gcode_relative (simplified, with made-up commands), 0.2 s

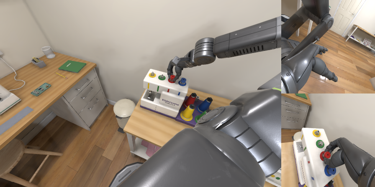R 316 -465 1022, -1 0 -100, 96 -28 -1, 20, tips 14 29 124, 24 63 126, 6 65 125, -10 40 65, -21 40 59. L -82 334 539, -77 44 -47, 51 86 -3, 96, tips 15 12 123, 21 -106 124, 4 -106 125, -13 -107 122, -28 -104 102. Base. Head -37 49. Camera 59 -48 1418, 51 -40 -76, -61 -80 1

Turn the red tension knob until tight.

T1 G91 G1 X0.6 Y-0.7 Z0.5 A0.0 B-0.2 C-18.5 S3.5
T1 M100 (thumb) 2.8 12.9 -7.1
T1 M100 (index) -0.7 -6.8 -3.0
T1 M100 (middle) -0.4 -6.5 -3.6
T1 M100 (ring) 0.0 0.0 -1.0
T1 M100 (little) 0.0 0.0 -1.0
